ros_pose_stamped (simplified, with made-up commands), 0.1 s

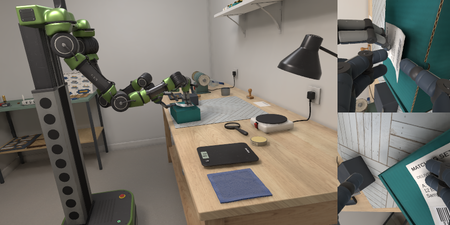R 718 33 984, 30 48 -83, -43 -71 -56, 84, tips 0 -51 146, 12 50 147, -12 50 147. L 605 -6 974, 90 6 -44, -43 -3 -90, 16, tips 0 17 145, 12 -16 146, -12 -16 147. Base. Camera 442 -1438 1323, 8 96 -28, 99 -11 -10
right_pose: {position: {x: 0.7177, y: 0.0330, z: 0.9835}, orientation: {x: -0.920, y: 0.257, z: -0.083, w: 0.283}}
right_gripper: {position: 0.0838}
right_thumb: {thumb_x: 0.0000, thumb_y: -0.0510, thumb_z: 0.1456}
right_index: {index_x: 0.0115, index_y: 0.0496, index_z: 0.1467}
right_middle: {middle_x: -0.0115, middle_y: 0.0503, middle_z: 0.1466}
left_pose: {position: {x: 0.6053, y: -0.0063, z: 0.9745}, orientation: {x: -0.619, y: 0.578, z: -0.362, w: 0.389}}
left_gripper: {position: 0.0155}
left_thumb: {thumb_x: 0.0000, thumb_y: 0.0166, thumb_z: 0.1454}
left_index: {index_x: 0.0115, index_y: -0.0163, index_z: 0.1463}
left_middle: {middle_x: -0.0115, middle_y: -0.0158, middle_z: 0.1469}
base: {forward: 0.0000, left: 0.0000, turn_left: 0.000}

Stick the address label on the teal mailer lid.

right_pose: {position: {x: 0.7169, y: 0.0324, z: 0.9750}, orientation: {x: -0.919, y: 0.257, z: -0.080, w: 0.287}}
right_gripper: {position: 0.0954}
right_thumb: {thumb_x: 0.0000, thumb_y: -0.0514, thumb_z: 0.1456}
right_index: {index_x: 0.0115, index_y: 0.0635, index_z: 0.1449}
right_middle: {middle_x: -0.0115, middle_y: 0.0584, middle_z: 0.1456}
left_pose: {position: {x: 0.6066, y: -0.0063, z: 0.9735}, orientation: {x: -0.620, y: 0.578, z: -0.362, w: 0.389}}
left_gripper: {position: 0.0156}
left_thumb: {thumb_x: 0.0000, thumb_y: 0.0164, thumb_z: 0.1456}
left_index: {index_x: 0.0115, index_y: -0.0165, index_z: 0.1462}
left_middle: {middle_x: -0.0115, middle_y: -0.0159, middle_z: 0.1469}
base: {forward: 0.0000, left: 0.0001, turn_left: 0.000}
